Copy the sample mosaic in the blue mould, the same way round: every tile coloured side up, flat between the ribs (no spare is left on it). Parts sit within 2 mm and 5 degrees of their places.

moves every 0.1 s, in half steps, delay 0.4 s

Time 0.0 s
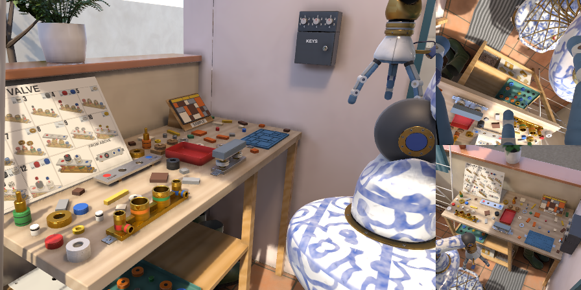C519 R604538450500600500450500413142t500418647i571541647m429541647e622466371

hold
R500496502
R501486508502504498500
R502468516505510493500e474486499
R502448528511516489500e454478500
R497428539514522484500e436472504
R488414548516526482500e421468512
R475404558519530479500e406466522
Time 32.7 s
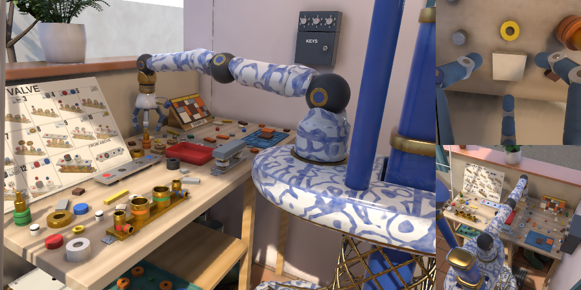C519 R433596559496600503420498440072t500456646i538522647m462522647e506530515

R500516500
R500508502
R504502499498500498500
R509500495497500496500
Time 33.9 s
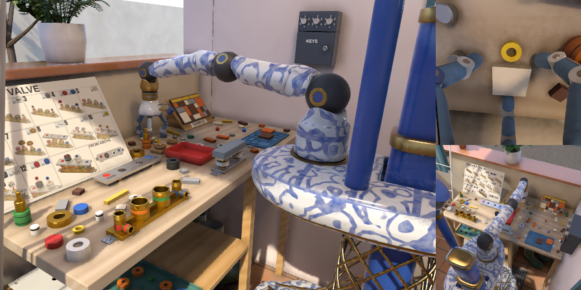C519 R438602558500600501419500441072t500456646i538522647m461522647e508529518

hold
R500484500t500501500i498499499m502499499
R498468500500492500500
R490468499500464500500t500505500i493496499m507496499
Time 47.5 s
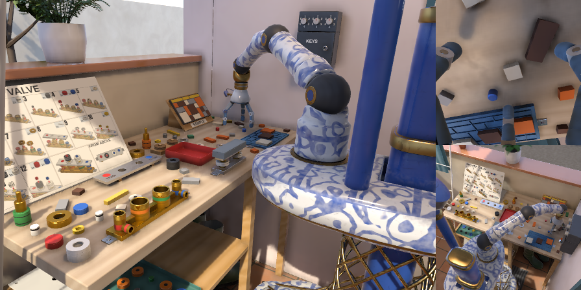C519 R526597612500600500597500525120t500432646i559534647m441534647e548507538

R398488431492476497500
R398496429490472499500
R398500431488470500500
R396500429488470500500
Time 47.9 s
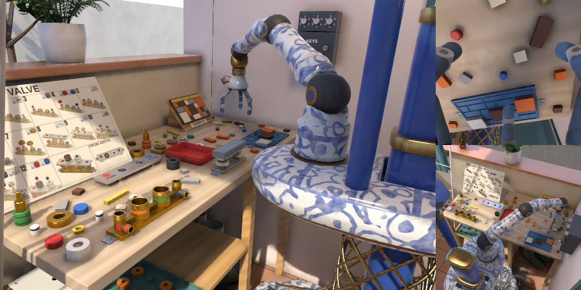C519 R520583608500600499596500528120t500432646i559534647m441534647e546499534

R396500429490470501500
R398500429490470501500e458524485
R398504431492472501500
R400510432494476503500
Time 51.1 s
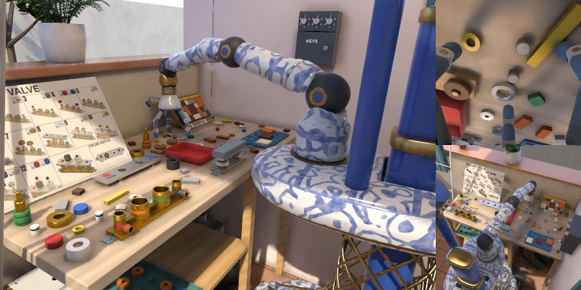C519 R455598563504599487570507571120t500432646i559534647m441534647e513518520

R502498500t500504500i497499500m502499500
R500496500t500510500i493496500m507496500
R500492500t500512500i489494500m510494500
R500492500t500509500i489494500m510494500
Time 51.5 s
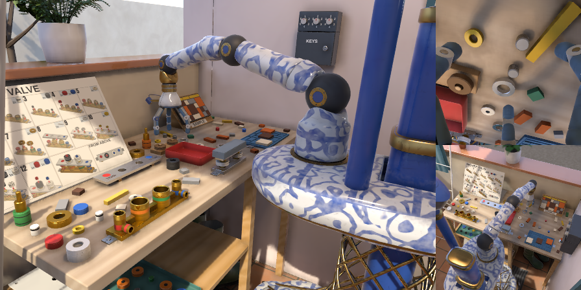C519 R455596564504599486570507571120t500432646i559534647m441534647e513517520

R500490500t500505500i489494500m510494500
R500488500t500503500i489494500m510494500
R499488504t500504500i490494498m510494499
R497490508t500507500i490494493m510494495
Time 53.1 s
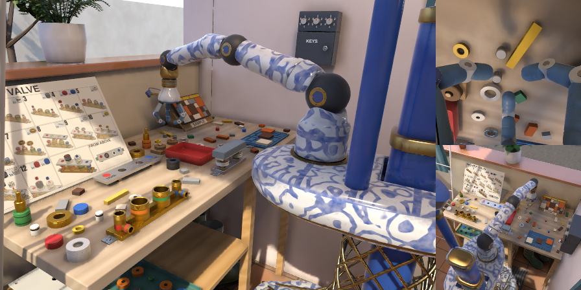C519 R452592572497600496571505570036t500472633i522513632m478513633e514516520

R495506511506500503500t500506498i499500500m501500500
R495506511506500503500t500509497i496498498m504498498
R497506508t500500499i500501501m500501501
R497508506502500502500t500500501i501501501m499500501
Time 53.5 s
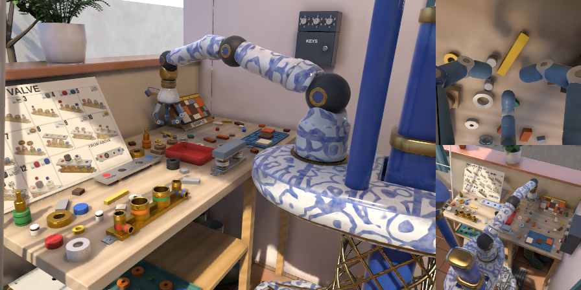C519 R450593576495600502572502570035t500469634i520511632m480511632e513517520

R498508502t500500501m498501501
R500508502
R500506500i501500500m499501500
R500504500
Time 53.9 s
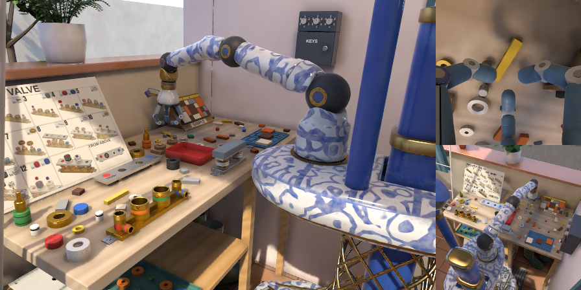C519 R449595578493600505572501570029t500475632i519511632m481511632e513518520

R500502500
hold
hold
R500510500
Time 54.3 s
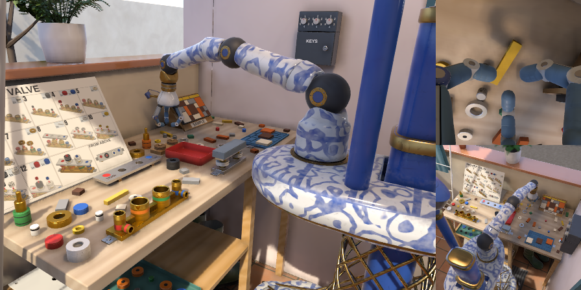C519 R449596578493600506572501570031t500476632i520512633m479512632e513518520

R500522500
R500532500
R500532500502500500500
R500530500
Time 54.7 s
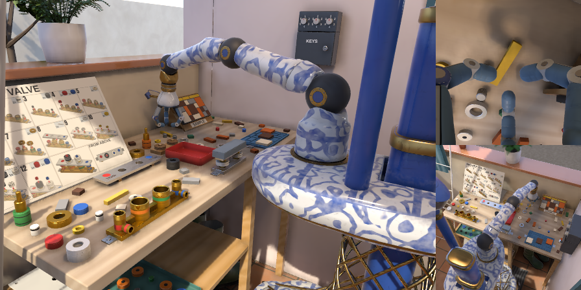C519 R449596578493600506572501570032t500476632i521512633m479512632e513519520

R500524500
hold
R500502500
hold
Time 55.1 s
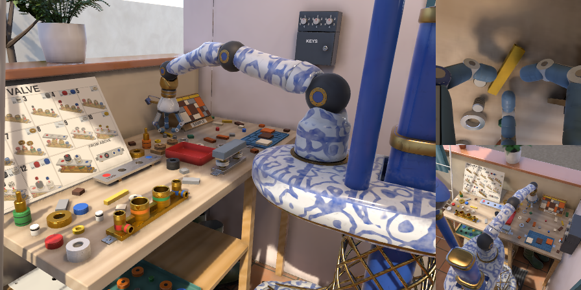C519 R449603578493600506572500570032t500476632i521512633m479512632e512521521

hold
Rt500505500i496498500m504497500
Rm509495500
Ri496498500m506497500
Rt500503500i495497500m504498500
Rt500498500
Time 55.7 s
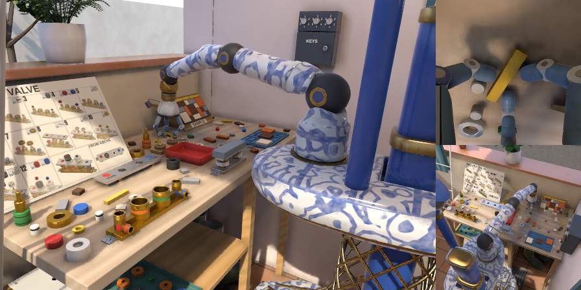C519 R449605578493600507572500570032t500476632i521512633m479512632e512523521

Rt500499500i499500500
Rt500501499i498499498m503498498
Rt500504498i496498497m505496497
hold
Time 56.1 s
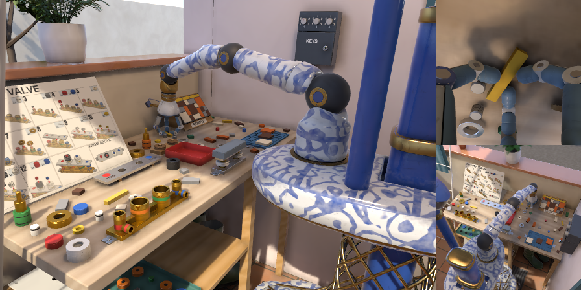C519 R449605578493600507572500570021t500481633i516509633m485509633e512523521

Ri497498498
Rt500504499i498498499
hold
hold
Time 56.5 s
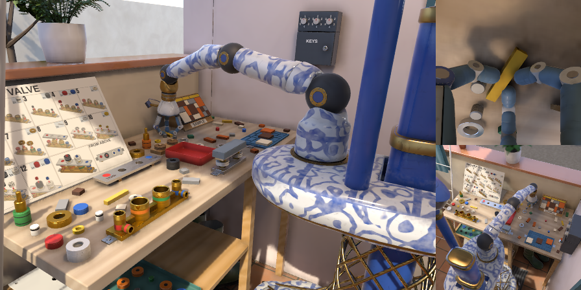C519 R449605578493600507572500570017t500481632i514508632m487508632e512523521

R500484500
R504464499498496498500
R520446497495480495500
R538440495492458489500
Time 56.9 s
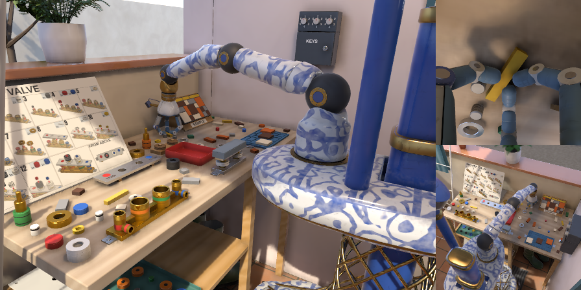C519 R449605578493600507572500570014t500482632i512508631m489507631e512523521

R561448492494430489500
R577462490495408491500
R583476489495398493500i500497499m501497499e562422512
R581488487497398496500e566432513
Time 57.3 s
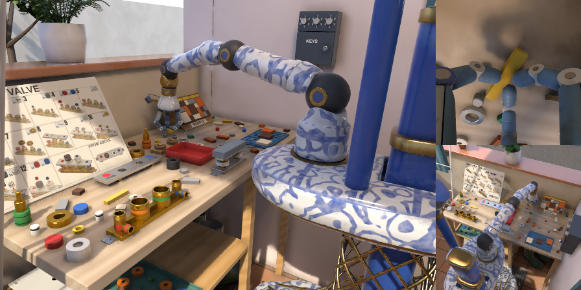C519 R451599578494600505567500574014t500482632i511508631m490508631e513519521

R579496488498398498500e568440511
R579498488498398498500
R583498489500398498500
R587498487500404498500
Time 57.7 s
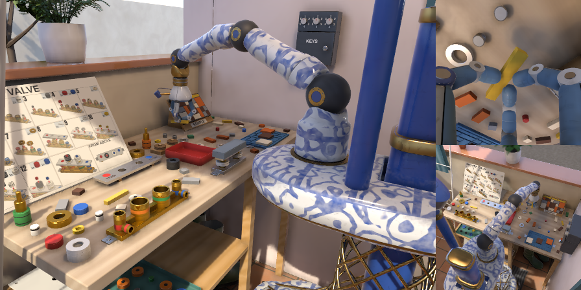C519 R465591576499600501513499599014t500482632i511508631m490508631e522504522

R603498484498420498500
R617500485498442498500
R625502484498468498500
R625506482e575462484
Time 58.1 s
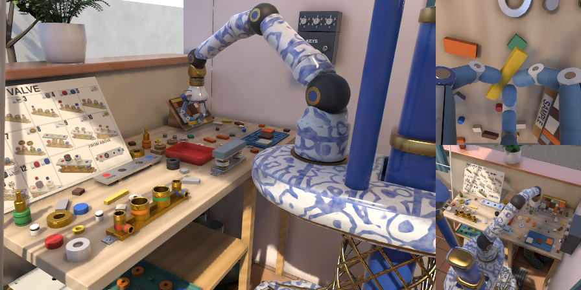C519 R482590574499600501443499582014t500482633i511508631m490507631e537491524

R617516483
R603526484
R569534489498500498500
R536536495
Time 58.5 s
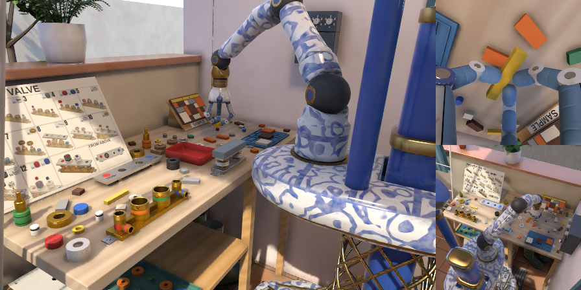C519 R506590571499600501413499549014t500482633i511508631m490507631e553481522

R514524498t500504497m500496499
R504508499
Ri501497500
hold
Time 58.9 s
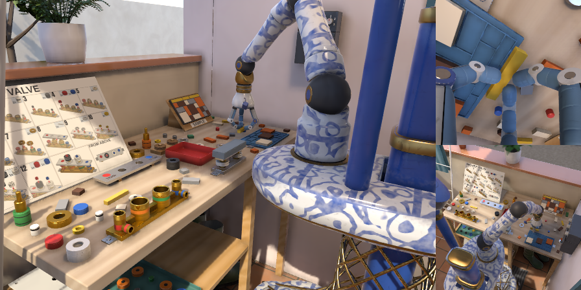C519 R526595568499600500413499549014t500482633i511508631m490507631e564477520

R500502500
R500512500500502500500
R498520500500506500500
R498520500
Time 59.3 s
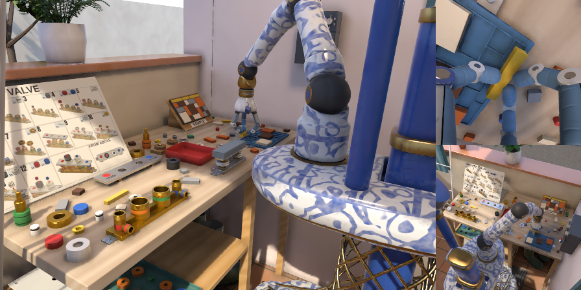C519 R528598567500600500413500549014t500482632i511508631m490507631e564478522

R500516500
hold
R500504500
hold
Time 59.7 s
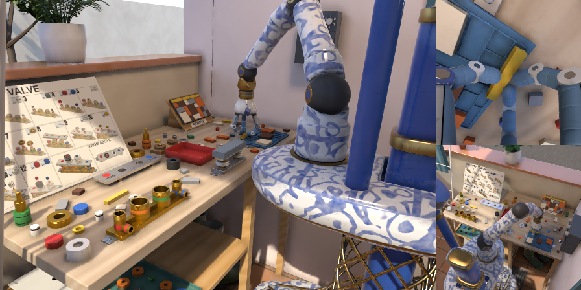C519 R528601568500600500414500550014t500482632i512508632m490507631e563479523

hold
Rt500503498m500497499
Rt500501500i500499500m500499500
Rt500499500i501500500m499500500
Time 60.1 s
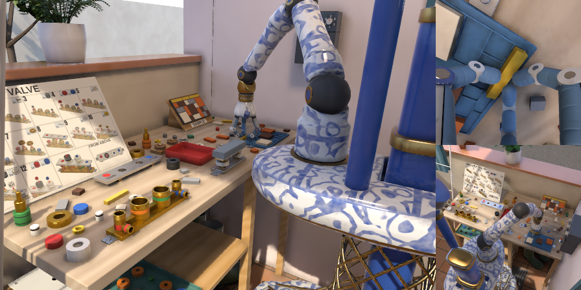C519 R528603568500600500414500551014t500481632i512507631m490507632e563480524

Ri501501500m499501500
Rt500498500i502501500m498501500
Rt500497500i503502500m497502500
Rt500495500i506503500m494503500
Ri506503501m493503501
Rt500499500
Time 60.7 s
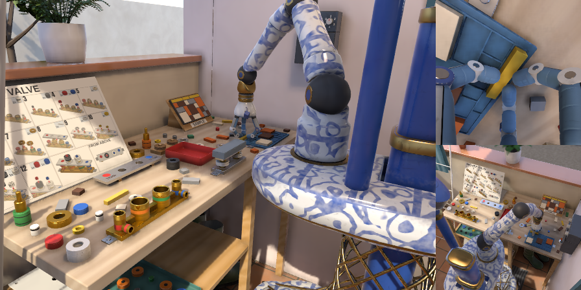C519 R528603568500600500414500551015t500480632i512508631m489507631e563480524

Rt500501500
hold
Rt500501500m499501500
hold
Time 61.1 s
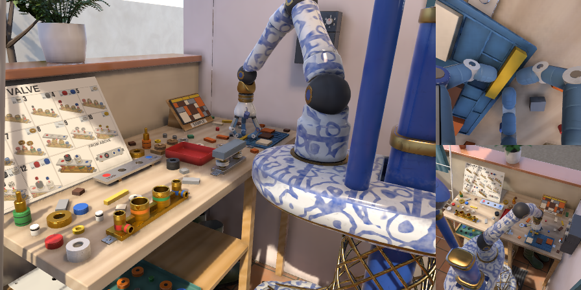C519 R528603568500600500414500551026t500476632i517510631m484510632e563481524

hold
R497476496t500499500i502501500m498501500
R492454487500502500500
R474448453502508500500
R451458422502516502500
R436472397502522502500
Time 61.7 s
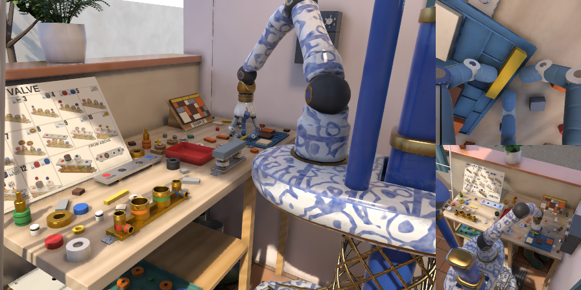C519 R528603568500600500414500551029t500477632i519511632m481512632e563480524

R431486392502526502500
R427496389502528502500
R425500389500530502500e456484453
R423500389500528502500e456490455
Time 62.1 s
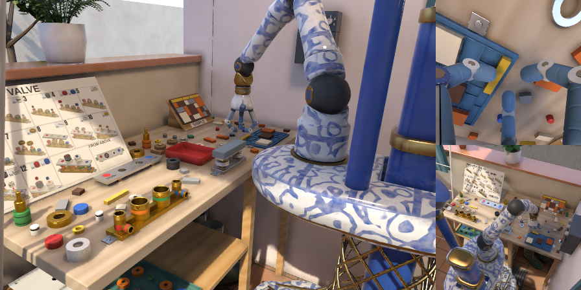C519 R522594558499600501417499556032t500476632i521512632m479512632e561473514

R423500393503522504500e456492453
R423500391503514504500e456496453
R423498391503508504500e456500457
R427500391
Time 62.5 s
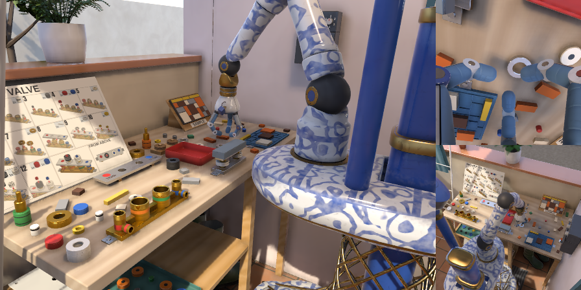C519 R507592535499600504430497572032t500476632i521512632m479512632e551467502

R431504386
R441512389
R456522397
R474530427
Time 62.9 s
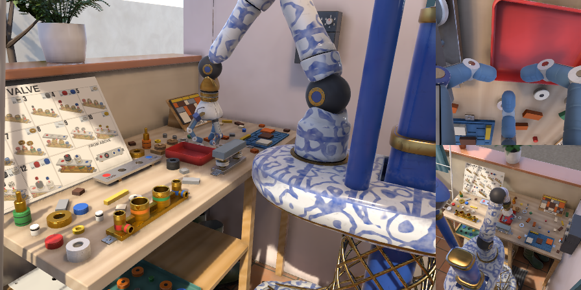C519 R491592512498600506439494579032t500476632i521512632m479512632e542466492

R490534457
R498522482
hold
R502500500
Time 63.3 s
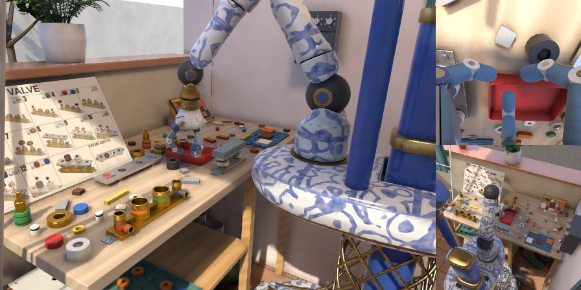C519 R478594489498600507439494579032t500476632i521512632m479512632e531469483

hold
R500502500
R496514501500496500500
R494526499500492500500
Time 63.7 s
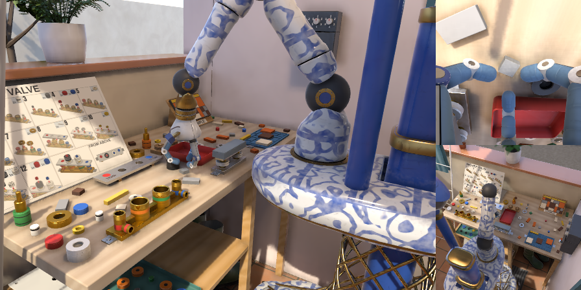C519 R477599483498600506440494579032t500476632i521512632m479512632e527471481

R496528499500492500500
R498522500
R500512500
hold
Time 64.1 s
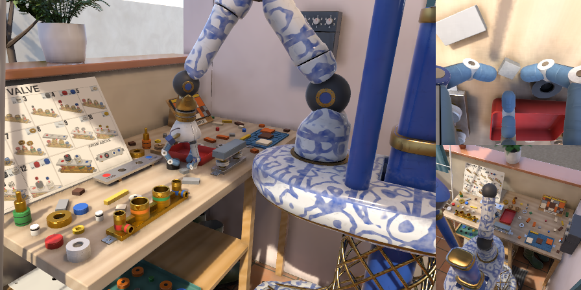C519 R476601483498600506438494578032t500476632i521512632m479512632e526472482

hold
hold
Rt500503500i498499500m502499500
Rt500506500i493496500m507496500
